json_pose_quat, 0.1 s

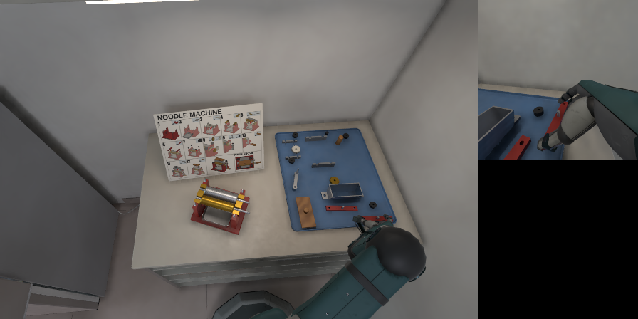R 146 -616 45, 52 -50 -69, -58 -81 14, 55, tips 14 -1 125, 15 94 126, 6 43 73. Base. Camera 164 4 1012, 43 -31 -85, -58 -82 0
{"arm": {"position": [0.146, -0.616, 0.045], "rotation": [0.181, 0.884, -0.255, 0.348], "gripper": 0.055, "thumb": [0.014, -0.001, 0.125], "index": [0.015, 0.094, 0.126], "middle": [0.006, 0.043, 0.073]}, "base": [0.000, 0.000, 0.000]}

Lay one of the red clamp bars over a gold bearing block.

{"arm": {"position": [0.146, -0.615, 0.032], "rotation": [0.185, 0.880, -0.258, 0.355], "thumb": [0.015, -0.001, 0.125], "index": [0.015, 0.095, 0.126], "middle": [0.006, 0.043, 0.074]}, "base": [0.000, 0.000, 0.001]}
